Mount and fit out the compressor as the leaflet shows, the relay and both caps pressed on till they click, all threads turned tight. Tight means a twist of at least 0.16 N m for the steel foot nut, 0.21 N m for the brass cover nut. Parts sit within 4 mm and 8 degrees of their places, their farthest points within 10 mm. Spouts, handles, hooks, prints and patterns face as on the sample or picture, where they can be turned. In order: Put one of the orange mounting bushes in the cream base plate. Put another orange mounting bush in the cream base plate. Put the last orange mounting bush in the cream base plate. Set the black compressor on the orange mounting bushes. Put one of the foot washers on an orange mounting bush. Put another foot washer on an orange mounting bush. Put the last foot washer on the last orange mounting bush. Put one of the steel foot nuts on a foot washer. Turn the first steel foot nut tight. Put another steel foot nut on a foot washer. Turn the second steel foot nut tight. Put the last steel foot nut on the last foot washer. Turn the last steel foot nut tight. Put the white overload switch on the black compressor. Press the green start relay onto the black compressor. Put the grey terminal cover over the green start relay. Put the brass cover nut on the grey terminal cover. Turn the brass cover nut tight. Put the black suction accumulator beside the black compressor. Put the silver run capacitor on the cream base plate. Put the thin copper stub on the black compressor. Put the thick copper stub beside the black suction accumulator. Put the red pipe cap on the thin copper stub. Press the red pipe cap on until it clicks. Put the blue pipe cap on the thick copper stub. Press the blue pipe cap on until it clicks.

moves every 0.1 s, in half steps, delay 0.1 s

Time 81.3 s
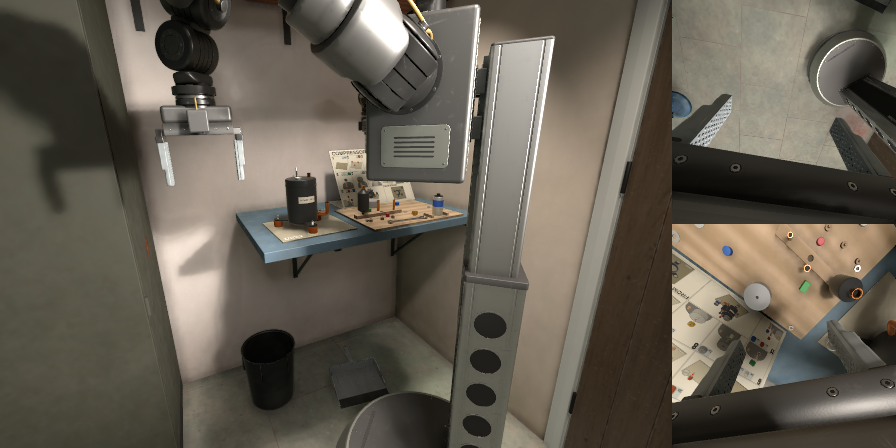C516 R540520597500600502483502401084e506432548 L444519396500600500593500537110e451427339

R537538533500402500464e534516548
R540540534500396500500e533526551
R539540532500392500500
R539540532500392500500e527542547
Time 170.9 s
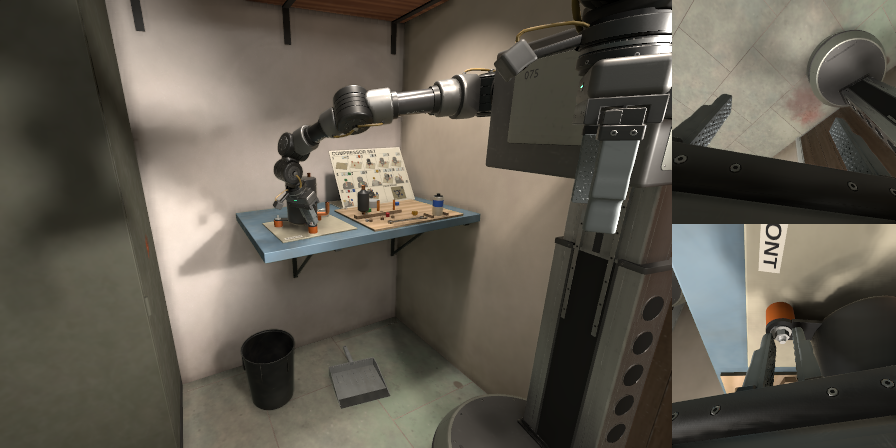C516 R481576523530589535423501564020e516485477 L566519326500600500553500585110e606428284

hold
hold
R500488500
R502470499
R502440499
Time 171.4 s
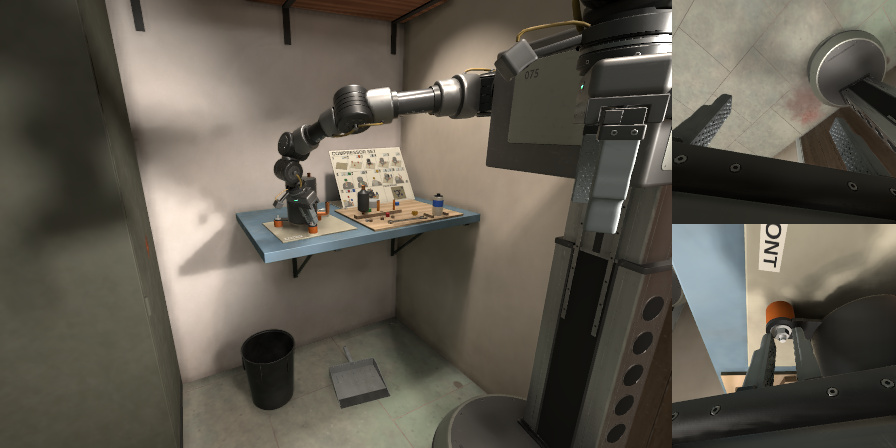C516 R481575523530589535423501564020e516484476 L566519326500600500553500585110e606428284

R502414499
R500390500
R500384500500502500500
R503392501500508500500
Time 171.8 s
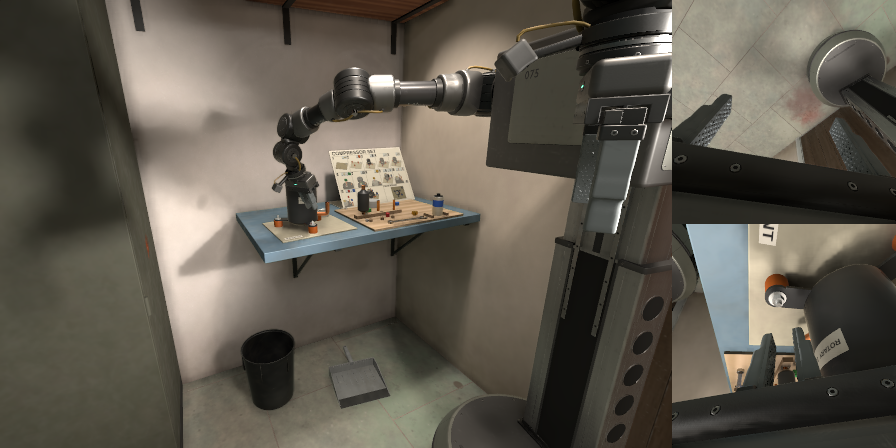C516 R482559523529589535423500564020e516473472 L566519326500600500553500585110e606428284

R506410504500516500505
R513432507500530500500
R520454512500544500500
R531480516499566498500
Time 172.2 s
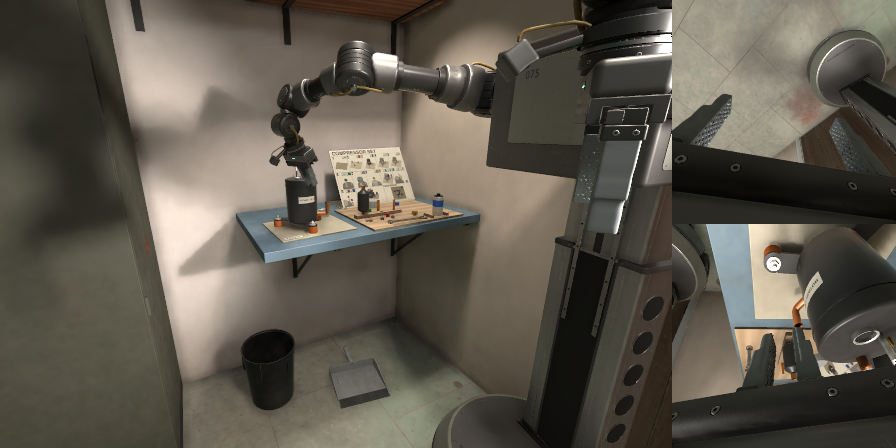C516 R483540523532589531431500572024e517459475 L566519326500600501553500585110e606428284

R539498518499588498500
R542512521500600500500
R545518522500606500500
R544520520500608500500
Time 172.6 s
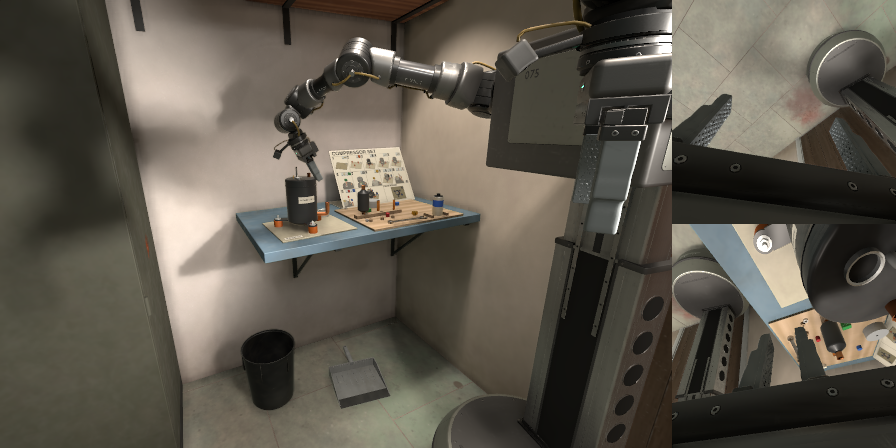C516 R490538527544589509480500598025e520452496 L566519326500600501553500585110e606428284

R543520518500608500500
R543520518500608500500
R544520520500608500500e545476583
R543520523500608500500e540480565
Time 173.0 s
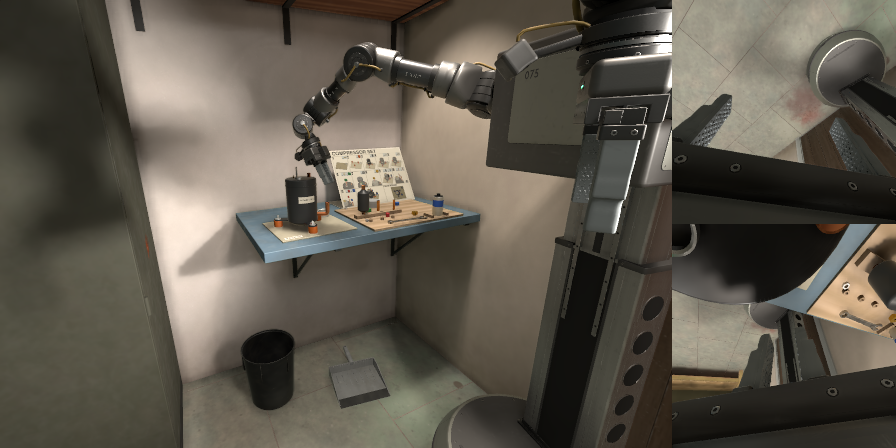C516 R498543531539589476553500585025e528447518 L566519326500600501553500585110e606428284

R541520522500608500500e537478551
R538518521500608500500e542468546
R539518523500608500500
R541518524500608500500
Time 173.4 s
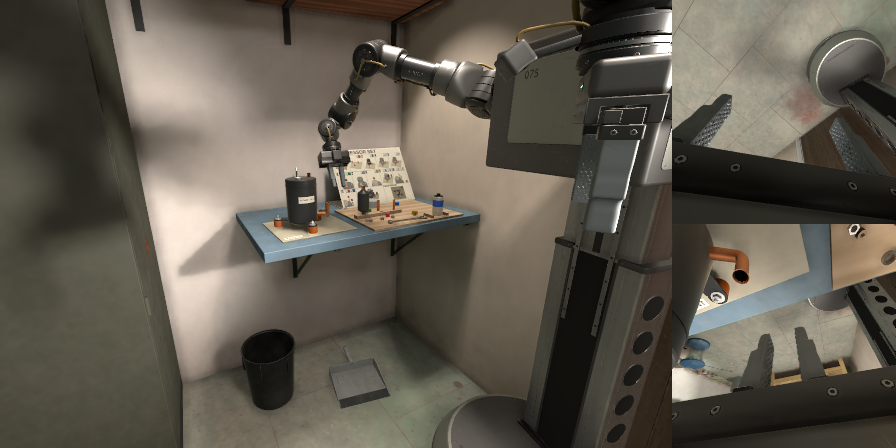C516 R507547535511589456597500524025e536442530 L566519326500600500553500585110e606428284

R542520525500608500500
R541522528502608499500
R541520526502606499500
R541520526500608500500
